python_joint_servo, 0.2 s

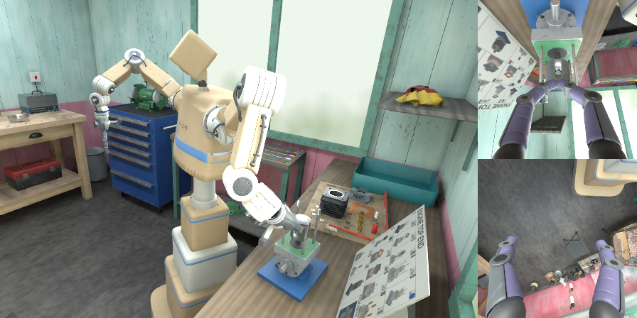R joints -40 140 18 106 -48 26 52, 372 -415 1042, 0 0 -100, 0 100 0, 126, tips 0 -74 146, 0 74 147. L joints -14 127 -56 117 -59 37 -159, -69 525 1055, -70 -29 -65, 38 -92 1, 0, tips 0 8 146, 0 -7 147. Torso joints 580. Base. Camera 403 1042 1519, -45 -82 -36, -89 46 6
right.servo_j([-0.697, 2.441, 0.313, 1.852, -0.831, 0.446, 0.911])
right.gripper.move(0.126)
right.move_thumb(0.000, -0.074, 0.146)
right.move_index(0.000, 0.074, 0.147)
left.servo_j([-0.238, 2.225, -0.982, 2.043, -1.027, 0.643, -2.777])
left.gripper.move(0.000)
left.move_thumb(0.000, 0.008, 0.146)
left.move_index(0.000, -0.007, 0.147)
torso.move(0.580)
base.move(0.000, 0.000, 0.000)

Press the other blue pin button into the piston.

left.servo_j([-0.251, 2.196, -0.971, 2.030, -1.024, 0.627, -2.765])
left.move_thumb(0.000, -0.003, 0.141)
left.move_index(0.000, 0.010, 0.138)
